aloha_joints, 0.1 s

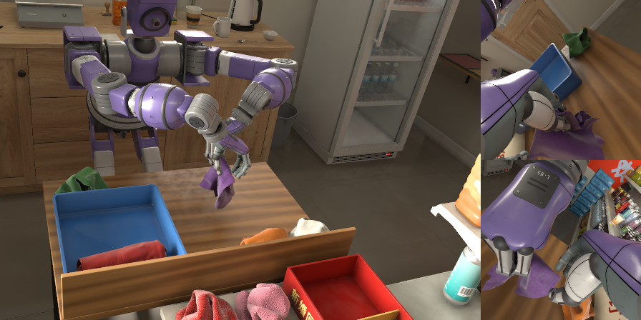R joints 126 -2 -78 42 110 -75 -47, 602 124 185, 0 0 -100, 1 100 0, 30, tips 15 24 124, 21 70 126, 4 69 125, -13 70 122. L joints 131 54 -91 102 115 -61 -50, 519 126 161, 19 0 -98, 1 100 0, 0, tips 15 -37 126, 22 -52 126, 3 -51 127, -13 -48 122. Torso joints 338. Base. Camera 1634 -404 927, -75 41 -52, 39 91 16
[2.284, 0.939, -1.595, 1.789, 2.010, -1.056, -0.871, 0.00, 0.015, -0.037, 0.126, 0.022, -0.052, 0.126, 0.003, -0.051, 0.127, -0.013, -0.048, 0.122, 2.202, -0.027, -1.353, 0.740, 1.917, -1.309, -0.814, 0.31, 0.015, 0.024, 0.124, 0.021, 0.070, 0.126, 0.004, 0.069, 0.125, -0.013, 0.070, 0.122, 0.338, 0.000, 0.000, 0.000]

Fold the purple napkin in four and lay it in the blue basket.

[2.284, 0.939, -1.595, 1.789, 2.010, -1.056, -0.871, 0.00, 0.017, -0.063, 0.117, 0.020, -0.039, 0.121, 0.005, -0.043, 0.123, -0.013, -0.047, 0.122, 2.202, -0.027, -1.353, 0.740, 1.917, -1.309, -0.814, 0.32, 0.015, 0.024, 0.124, 0.021, 0.070, 0.126, 0.004, 0.069, 0.125, -0.013, 0.070, 0.122, 0.338, 0.000, 0.000, 0.000]
